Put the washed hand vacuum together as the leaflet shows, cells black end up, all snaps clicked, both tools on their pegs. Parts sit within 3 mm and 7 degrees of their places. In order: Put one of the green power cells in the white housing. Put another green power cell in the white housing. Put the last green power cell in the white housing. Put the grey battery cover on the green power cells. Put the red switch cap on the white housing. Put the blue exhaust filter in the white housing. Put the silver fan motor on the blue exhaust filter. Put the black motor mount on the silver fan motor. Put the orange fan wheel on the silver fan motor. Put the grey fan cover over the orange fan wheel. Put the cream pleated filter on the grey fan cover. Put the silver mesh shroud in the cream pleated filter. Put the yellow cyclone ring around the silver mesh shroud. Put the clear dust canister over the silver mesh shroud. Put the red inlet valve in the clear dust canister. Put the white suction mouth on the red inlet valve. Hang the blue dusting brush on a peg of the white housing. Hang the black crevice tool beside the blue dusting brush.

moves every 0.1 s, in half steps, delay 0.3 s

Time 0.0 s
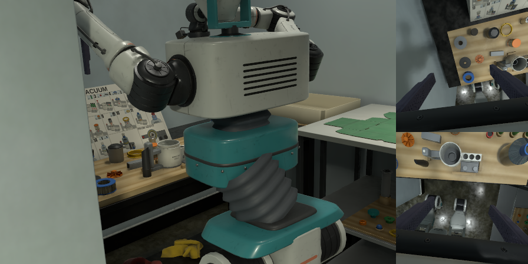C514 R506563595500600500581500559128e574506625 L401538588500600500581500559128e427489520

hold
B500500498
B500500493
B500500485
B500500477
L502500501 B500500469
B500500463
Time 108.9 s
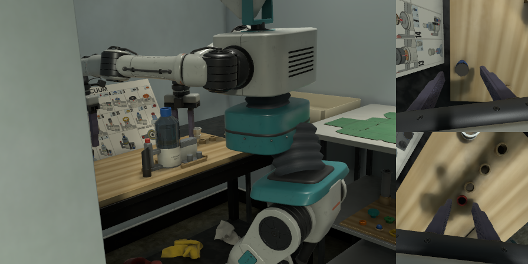C514 R487614655500600500594500466047e550522688 L402602620500600500577500437083e446529559

R500502500500500500495
R500514500
R500526500
R500530500
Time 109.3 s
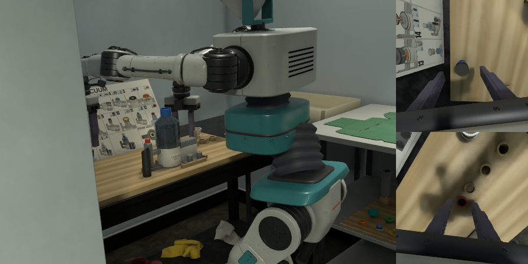C514 R487615655500600500594500467047e550522688 L402602620500600500577500437083e446529559

R500524500
R500512500
R500504500
hold
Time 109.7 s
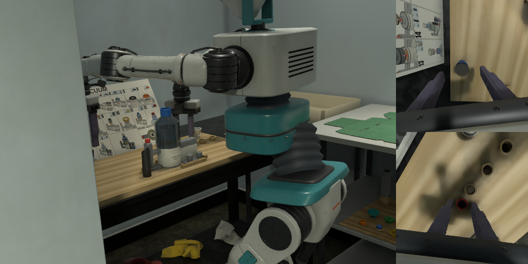C514 R487620655500600500594500467042e549525688 L402602620500600500577500437083e446529559

hold
R500500500500500500460
R500500500500500500460
R500500500500500500460
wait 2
R500500500500500500472
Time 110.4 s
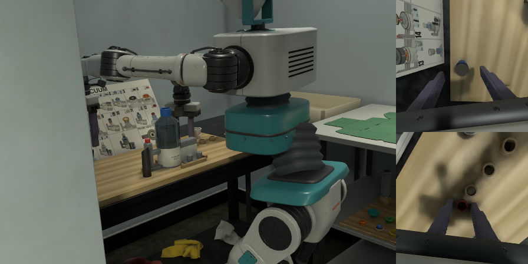C514 R487621655500600500594500467042e549526688 L402602620500600500577500437083e446529559

R500496500
R500478500
R500454497
R497432488500496500500e504458495
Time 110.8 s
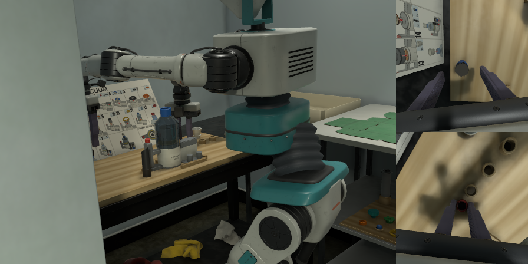C514 R487621655500600500594500467027e549526688 L402602620500600500577500437083e446529559

R493420477500492500500
R490414464500488500500
R489414456501484498500
R485416451501482498500
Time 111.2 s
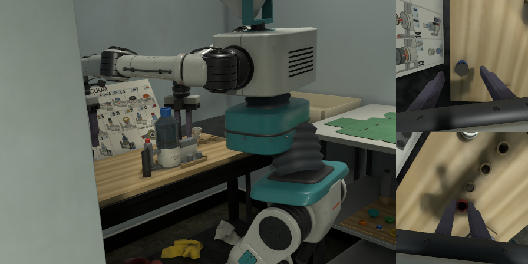C514 R487612654500600500595500468027e550520688 L402602620500600500577500437083e446529559

R483416446498482499500
R483418446498482499500
R483418446500480500500
R485418445500480500500
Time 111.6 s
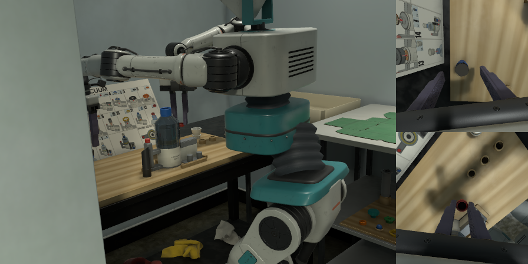C514 R483590643500600501598500480027e546509682 L402602620500600500577500437083e446529559

R485420445500482500500e478460457
R483430441500480500500e474464452
R480442434500478500500e471474449
R480472431500476500500e467488451
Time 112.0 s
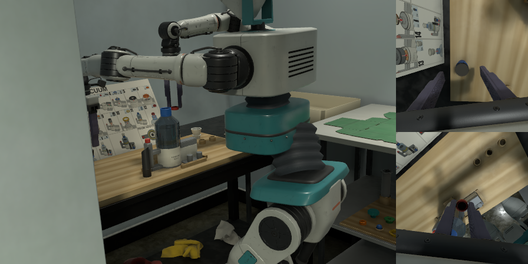C514 R480572631500600500600500495027e540501674 L402602620500600500577500437083e446529559

R482502435500476500500
R486522453499484502500
R491528475499492502500
R497518490
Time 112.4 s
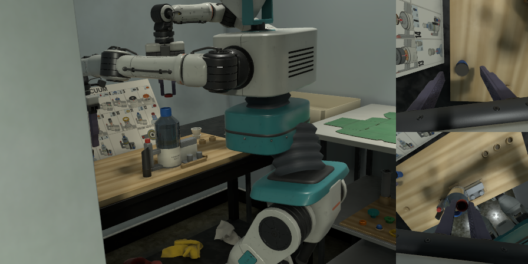C514 R476562617500600501599500512027e533498663 L402602620500600500577500437083e446529559

R500506497
hold
hold
R499512502
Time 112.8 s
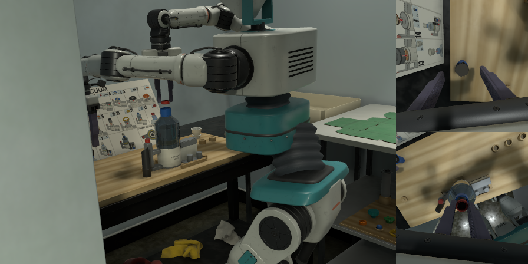C514 R474567612500600500598500518027e531500661 L402602620500600500577500437083e446529559

R499524502
R500524500
R500516500
R500508500
